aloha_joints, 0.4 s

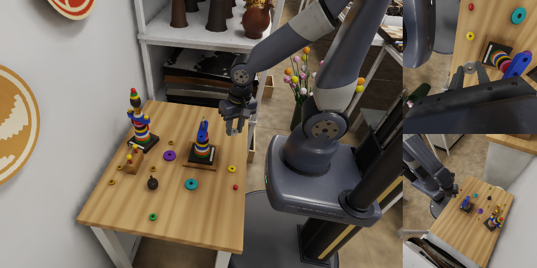R joints 6 10 126 0 44 51, 302 -28 145, 0 0 -100, 84 54 0, 30. Torso joints 471. Base. Camera 310 577 677, 12 -72 -68, -98 -19 2
[0.113, 0.168, 2.206, -0.004, 0.767, 0.894, 0.27, 0.471, 0.000, 0.000, 0.000]

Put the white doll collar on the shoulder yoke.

[0.010, 0.152, 1.978, 0.002, 1.008, 0.719, 0.19, 0.471, 0.000, 0.000, 0.000]
